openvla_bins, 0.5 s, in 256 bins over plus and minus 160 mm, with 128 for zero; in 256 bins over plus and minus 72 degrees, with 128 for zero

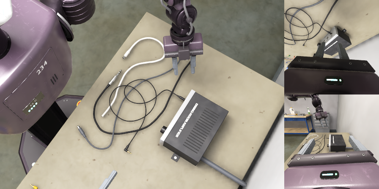R -26 242 959, 55 -76 34, 84 48 -27, 110. L 130 -77 1142, 12 69 71, 99 -9 -9, 40. Camera 2069, 0 -33 -94

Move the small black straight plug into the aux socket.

128 128 128 128 128 128 255 130 156 155 126 79 77 58
